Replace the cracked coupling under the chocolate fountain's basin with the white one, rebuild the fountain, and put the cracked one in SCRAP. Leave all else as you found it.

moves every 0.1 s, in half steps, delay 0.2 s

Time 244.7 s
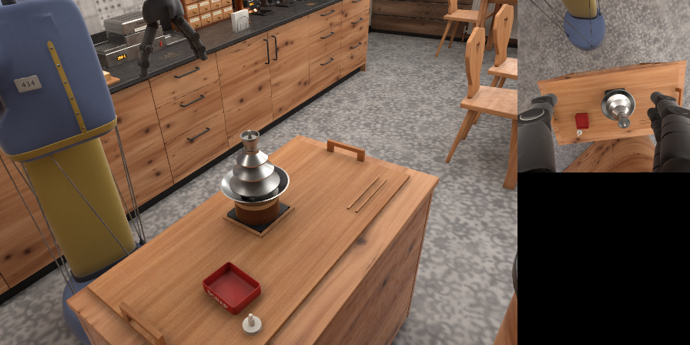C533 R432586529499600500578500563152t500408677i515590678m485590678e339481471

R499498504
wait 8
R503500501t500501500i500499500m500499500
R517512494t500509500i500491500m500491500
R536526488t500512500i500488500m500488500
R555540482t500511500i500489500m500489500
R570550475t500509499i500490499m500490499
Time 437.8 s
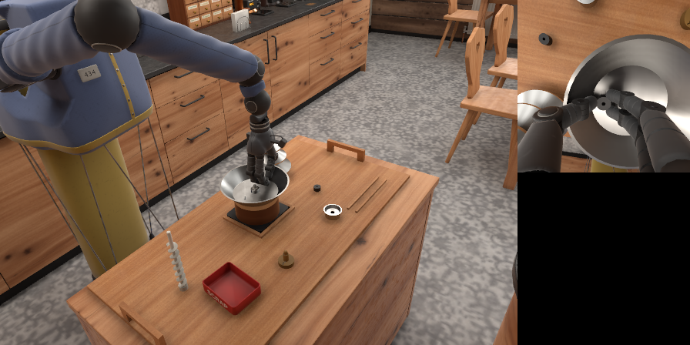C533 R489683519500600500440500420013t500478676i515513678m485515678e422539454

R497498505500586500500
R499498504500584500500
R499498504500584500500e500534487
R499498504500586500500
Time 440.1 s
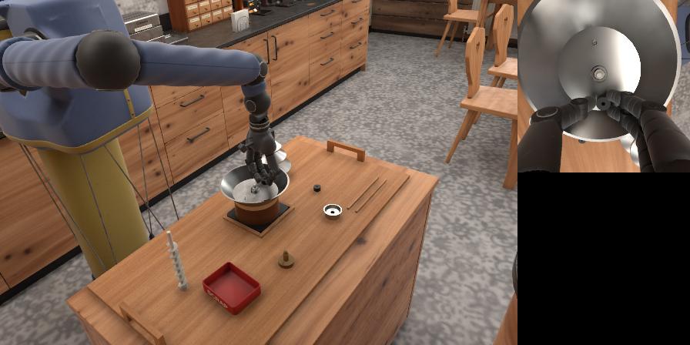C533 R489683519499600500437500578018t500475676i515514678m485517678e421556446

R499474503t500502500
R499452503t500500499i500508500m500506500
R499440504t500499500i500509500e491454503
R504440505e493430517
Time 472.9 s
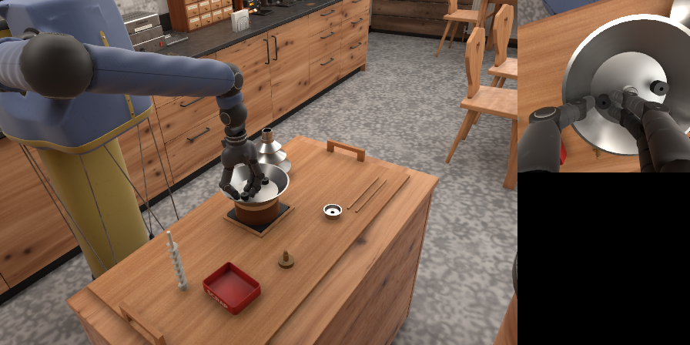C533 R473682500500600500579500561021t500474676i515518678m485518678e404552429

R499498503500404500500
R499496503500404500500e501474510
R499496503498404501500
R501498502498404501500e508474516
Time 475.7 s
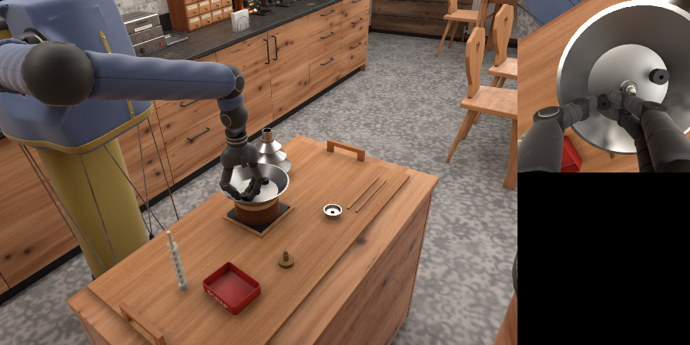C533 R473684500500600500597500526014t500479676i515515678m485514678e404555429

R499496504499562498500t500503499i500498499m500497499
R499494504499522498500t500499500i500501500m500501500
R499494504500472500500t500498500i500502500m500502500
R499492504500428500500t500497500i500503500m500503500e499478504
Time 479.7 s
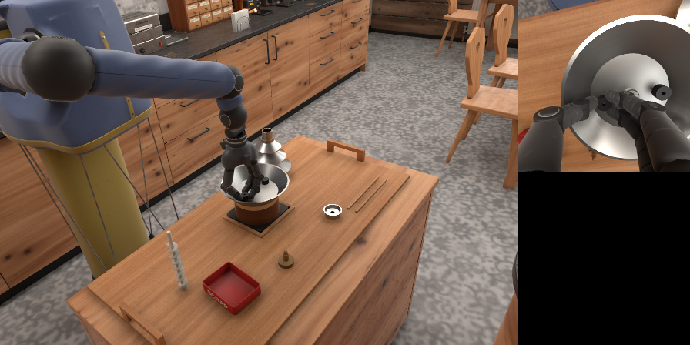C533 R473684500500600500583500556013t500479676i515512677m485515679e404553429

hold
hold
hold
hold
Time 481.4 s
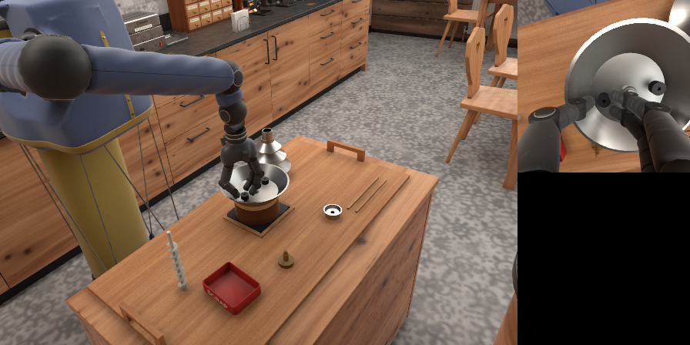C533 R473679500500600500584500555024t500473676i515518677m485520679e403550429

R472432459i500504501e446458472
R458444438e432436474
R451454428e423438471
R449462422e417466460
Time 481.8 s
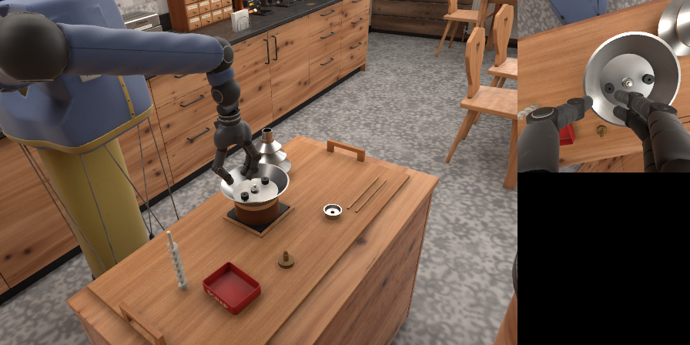C533 R470663495501600500584500555034t500470676i515527678m485528678e395541426

R446470421e415488454
R446476419e416496456
R445480417e415498459
R445482417e413502461
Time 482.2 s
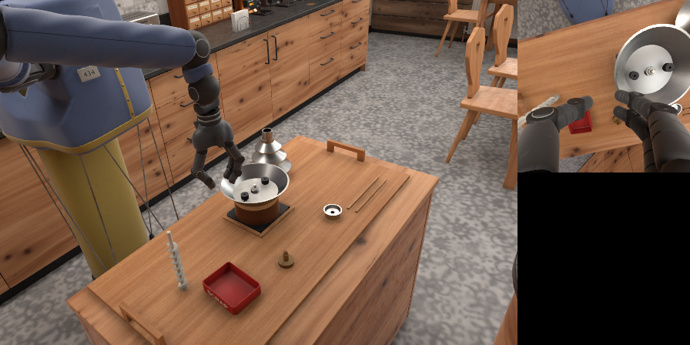C533 R458655478501600500583499555035t500470676i515528678m485528678e376531417

R446484419e415506465
R446488419e415510467
R445490417e417512471
R446492419e417516473
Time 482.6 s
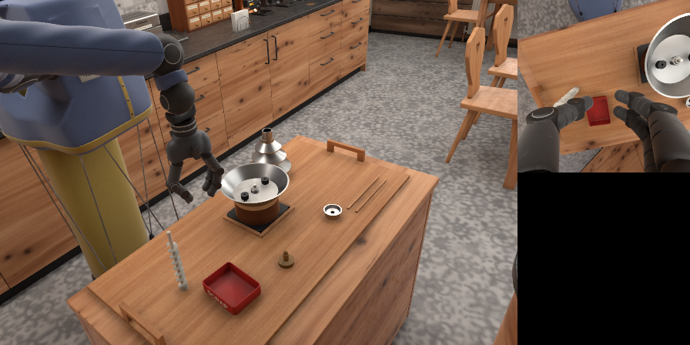C533 R446652459501600500583499555035t500470676i515528678m485528678e356531409

R449496422e423516477
R458500438e442514484
R472504459
R485504480
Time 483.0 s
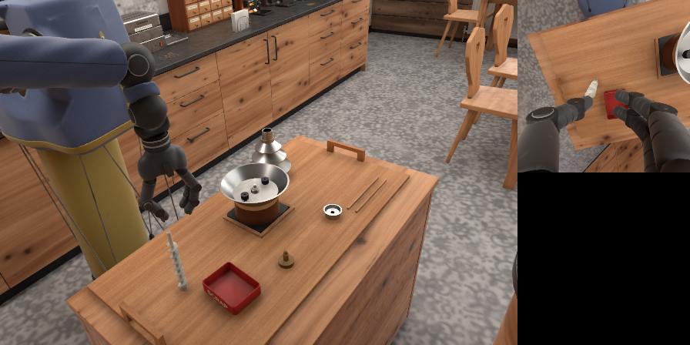C533 R434651440501600501583499555035t500470676i515528678m485528678e337533403

hold
hold
hold
hold
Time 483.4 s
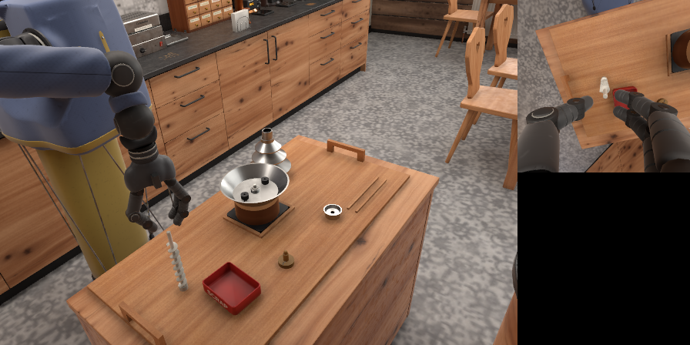C533 R430652434500600500583500555035t500470676i515528678m485528678e331535402

hold
R499518503
R501542502
R501558502
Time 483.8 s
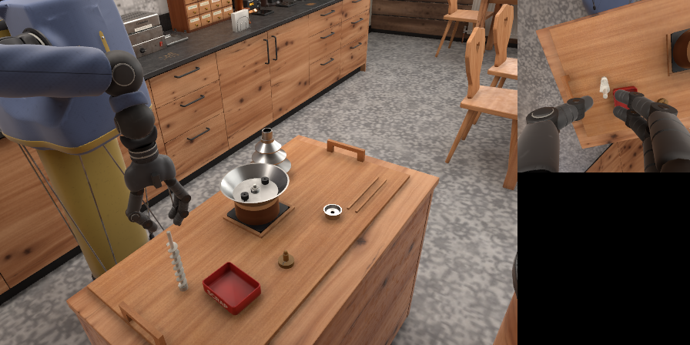C533 R430652434500600500584500555035t500470676i515528678m485528678e331535402

R501562502e513528494
R499564504
R499560504
R499552503
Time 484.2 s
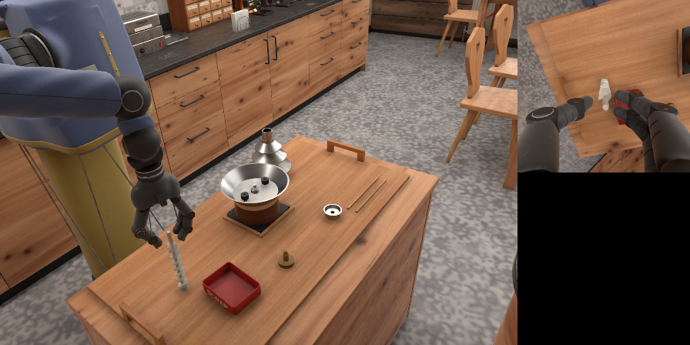C533 R430666434500600500584500555035t500470676i515528678m485528678e335540400

R499542503t500504500i500495500m500496500
R499530503m500495500
R499520504t500504500i500495500
R499508504t500504500i500494500m500495500
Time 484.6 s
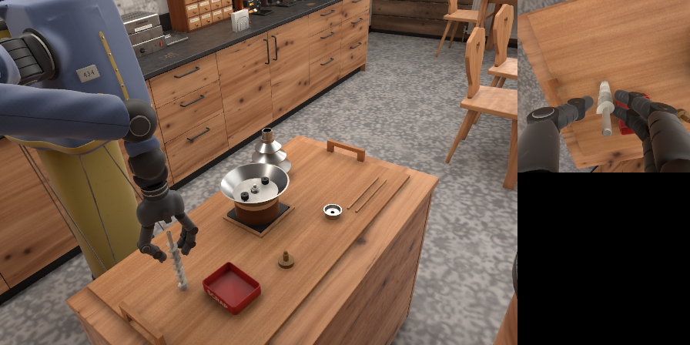C533 R430677434500600500584500555032t500472676i515526678m485526678e338547399

Rt500504500i500495500m500495500
Rt500504500i500495500m500495500
Rt500504500i500494500m500495500
Rt500504500i500494500m500495500
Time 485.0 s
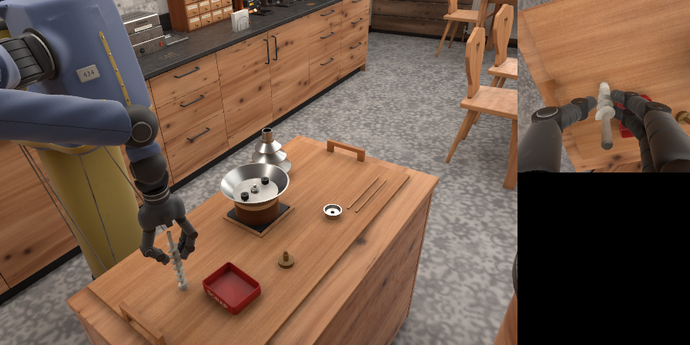C533 R430679434500600500584500555021t500477676i515520678m485521678e338549399

Rt500499500i500499499m500495500
Rt500502499i500498498m500499499
Rt500506498i500496498m500498499
Rt500506498i500497499m500499499
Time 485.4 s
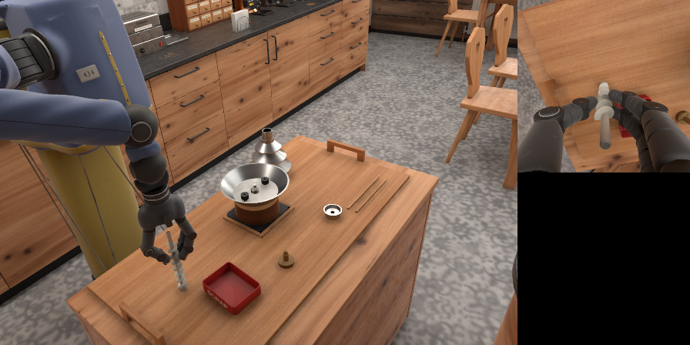C533 R430679434500600500584500555017t500477677i515517679m485517679e338549399

Rt500504499
hold
R499494503e501494502
R499484503
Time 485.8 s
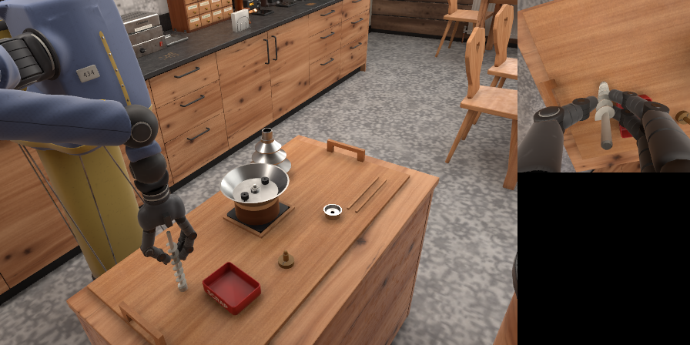C533 R430679434500600500584500555016t500479676i515517678m485518678e338549399

R502472506
R504462513
R512454523
R523448537
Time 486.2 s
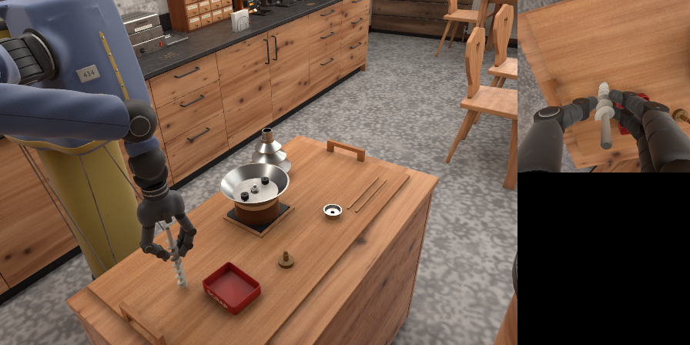C533 R431676435500600500584500555016t500479677i515517678m485518678e338546399

R531444549e537468517
R540442563t500504499e549464522
R547440573i500496499m500497499e557466525
R549442578t500505498e563468530
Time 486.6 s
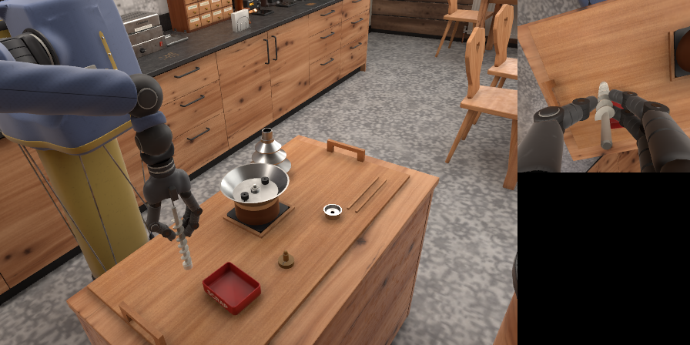C533 R436665443500600500584500555016t500479677i515517678m485518678e342540402

R551446582e566468533
R551450584e569470536
R554454585e570474538
R554458585e571476542
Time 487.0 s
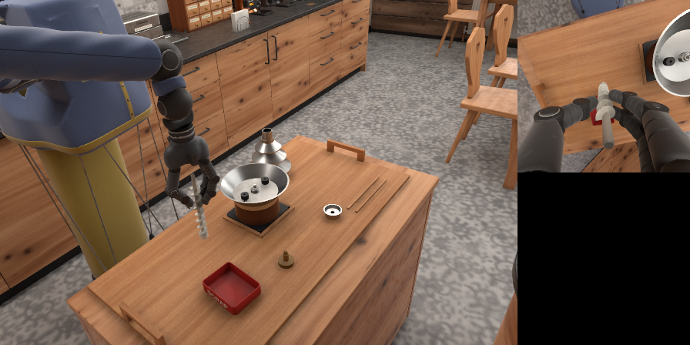C533 R448653460500600499584500555016t500479676i515517678m485518678e357532409

R556458585e572478546
R556462587e570482546
R555466589e571484550
R555472589e572488552
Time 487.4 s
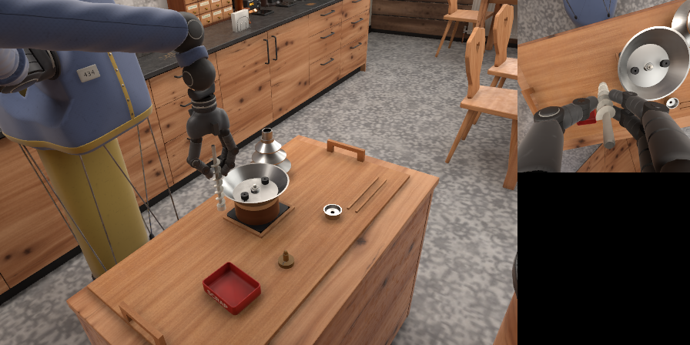C533 R460644478500600499584501555016t500479676i515517678m485518678e373525419

R555476589e568470564
R553484583e562460572
R549492577e558480561
R540510563e552506542
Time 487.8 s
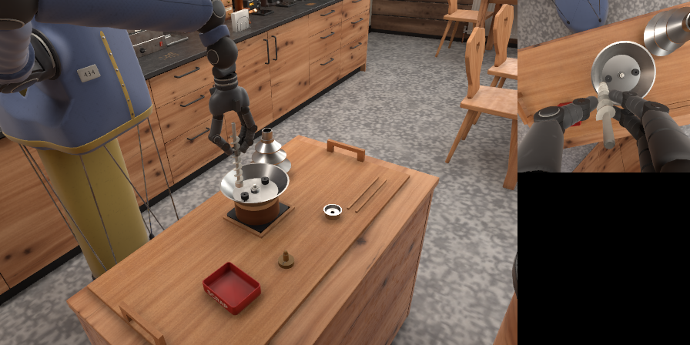C533 R473639497500600499584501555016t500479676i515517678m485518678e389519432

R530524547
R515534527
R504534511
R499526504
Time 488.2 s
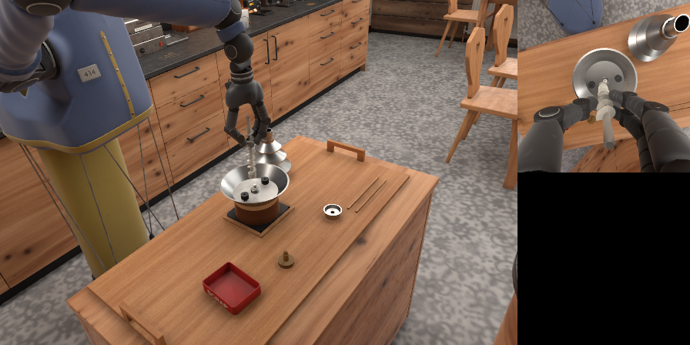C533 R481642509500600499584501555016t500479676i515517678m485518678e401517444

R499516503
R499508503
hold
hold
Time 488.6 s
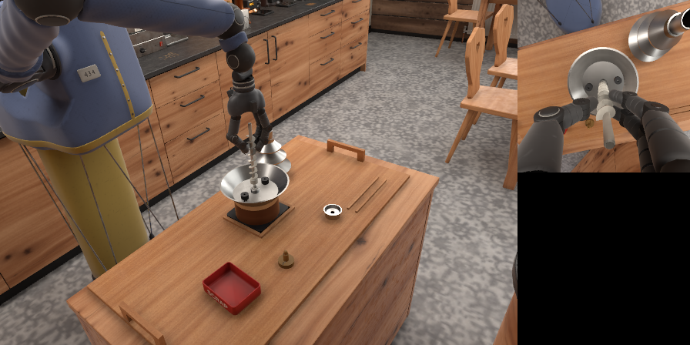C533 R481648509500600500584500555016t500479676i515517678m485518678e404521443

hold
hold
hold
R499498504
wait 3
R499498504
R501498510
R502500512
R501504508
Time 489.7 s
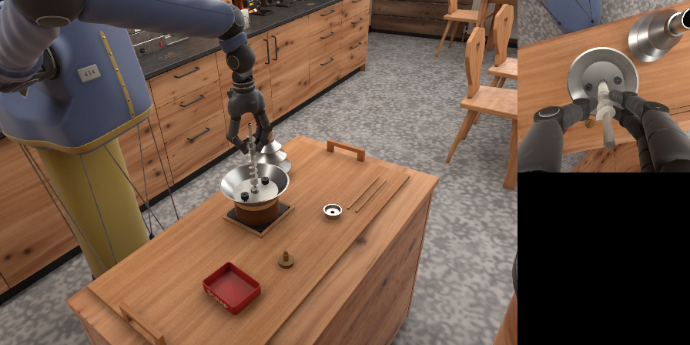C533 R481648510500600500584500555016t500479676i515517678m485518678e404522443

R501506504
R501506502
R499506503
R499508503
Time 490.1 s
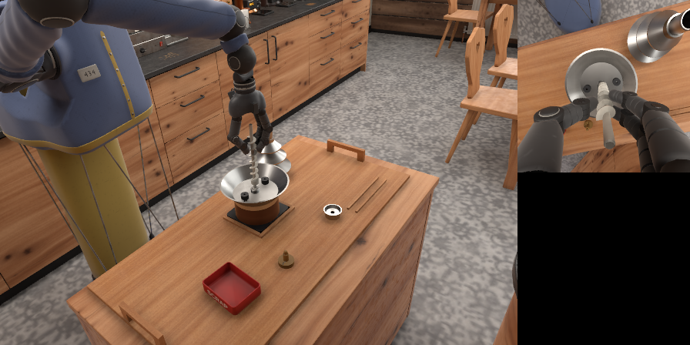C533 R482649511500600500584500555016t500479676i515517678m485518678e406523444

R499508503
R499508503e504506501
R499506503e503504501
R499506504e504508499
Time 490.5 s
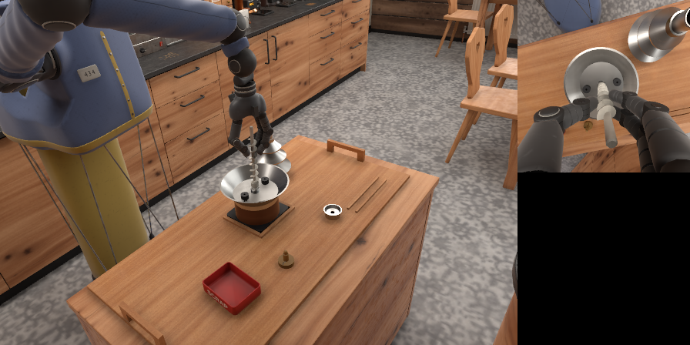C533 R482652511500600500584500555016t500479676i515518678m485518678e406524444

R499506503t500504499m500496498e504508499
R499498503e499502498
Re501508497
hold
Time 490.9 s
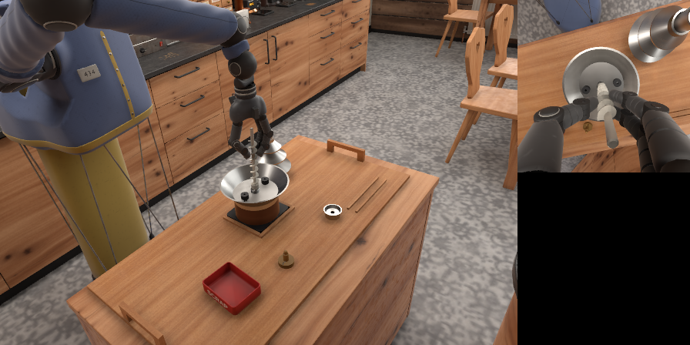C533 R482653511500600500584500555015t500480676i515518678m485517678e407524444

hold
hold
hold
R493496498m500497499
R489496493t500502500i500498500m500499500
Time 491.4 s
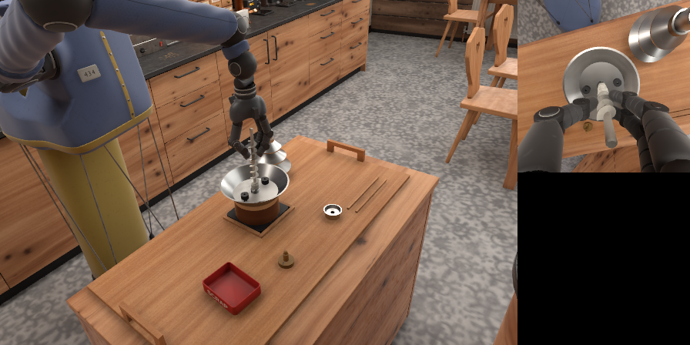C533 R482653511500600500584500555016t500479676i515517678m485517677e407525444

R492496494t500499500i500501500m500501500
Rt500498500i500502500m500502500
Rt500497500i500503500m500503500
Rt500496500i500504500m500504500
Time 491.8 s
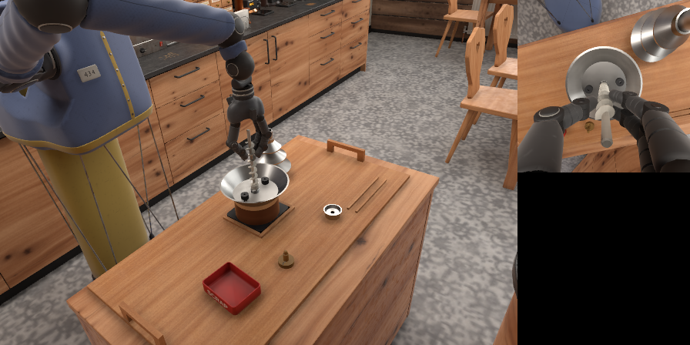C533 R480653509500600500584500555018t500478677i515518679m485518678e405525442

Rt500493500i500509500m500508500
Rt500495500
Rm500506501
hold
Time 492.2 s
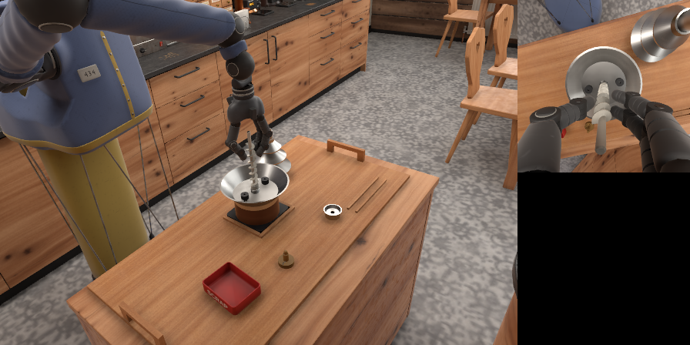C533 R480653509500600500584500555029t500473677i515524679m485524678e405524442

Rm500502500
hold
hold
hold
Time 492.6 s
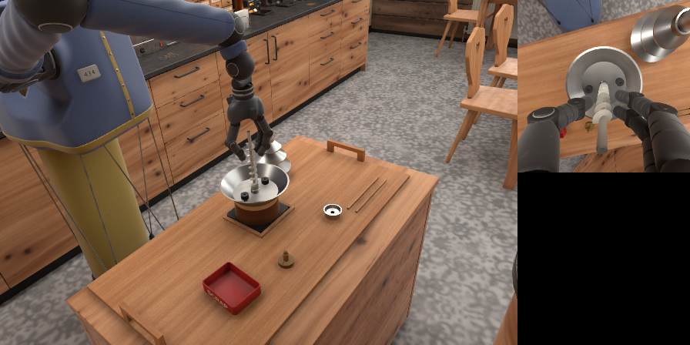C533 R480653509500600500584500555035t500471677i515528679m485528678e405524442

hold
hold
R499470503
R499442503
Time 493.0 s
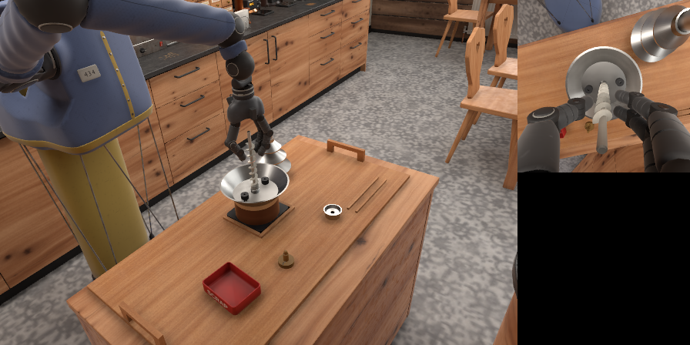C533 R480653509500600500584500555035t500471677i515528679m485528678e405524442

R497422505e479458507
R497414505t500496500i500504499m500504500e477450512
R499408504t500495500e476452510
R499412504i500504500m500504500e478458511
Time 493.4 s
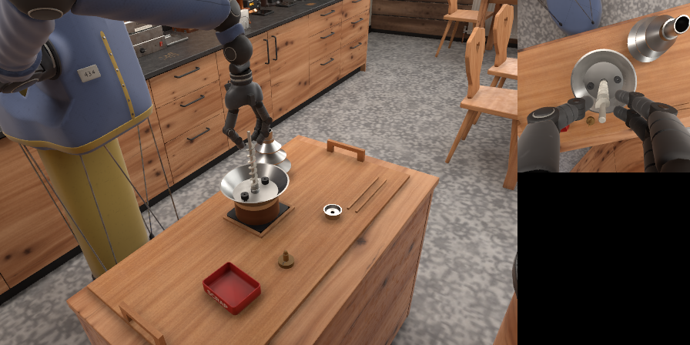C533 R480640509500600500584500555035t500471677i515528679m485528678e402518443

R503430514e489466516
R506452532
R512486561
R515516583
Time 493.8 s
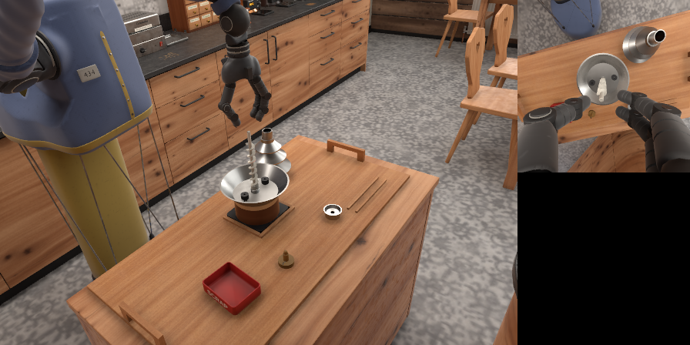C533 R481623511501600500584500555044t500466677i515532678m485532678e397508446

R518538593e563522551
R519550595e564528553
R516556594e565538550
R516560592e563544551
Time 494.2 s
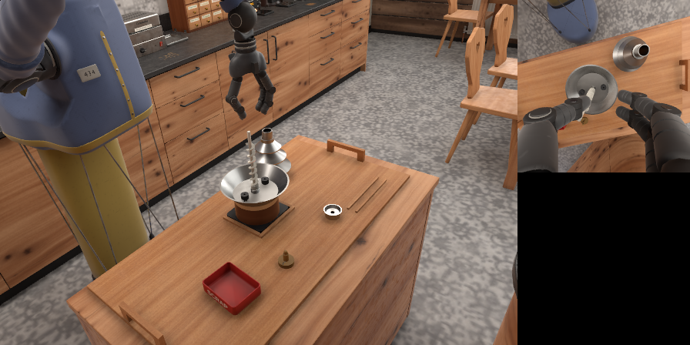C533 R485628529500600499584501555044t500466677i515532678m485533678e407509456

R517562589e562546553
R516564587e561548556
R516562585e556548555
R514562580e552548554
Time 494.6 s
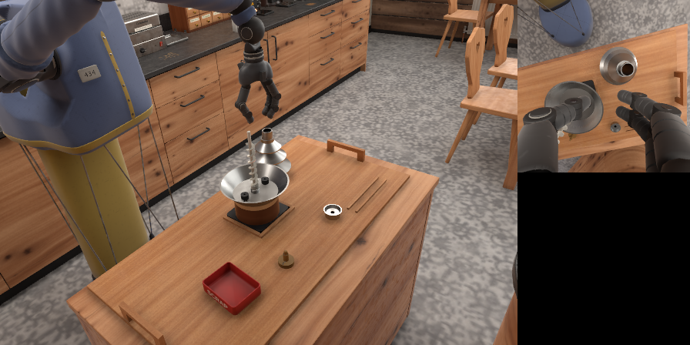C533 R489642548500600499584501555044t500466677i515532678m485533678e421517468

R511548564e540540544
R506532544e527530529
R501516523502500499500e513518513
hold
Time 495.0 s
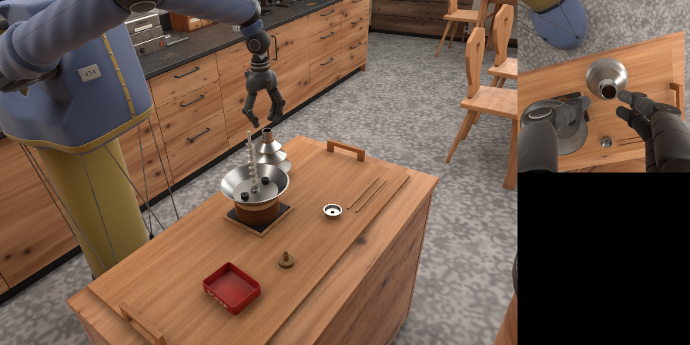C533 R492654563500600499584501555044t500466677i515532678m485533678e432526481

hold
hold
hold
hold
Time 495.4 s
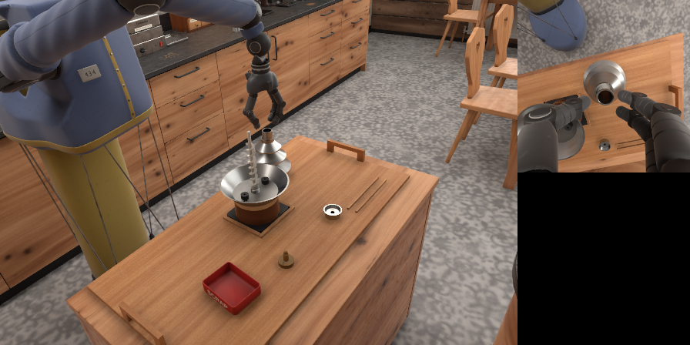C533 R492655565500600500584500555044t500466677i515532678m485533678e434528483

hold
hold
R499498503
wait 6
R501518502
R501538502
R501544502
R501540502t500505500i500495500m500496500
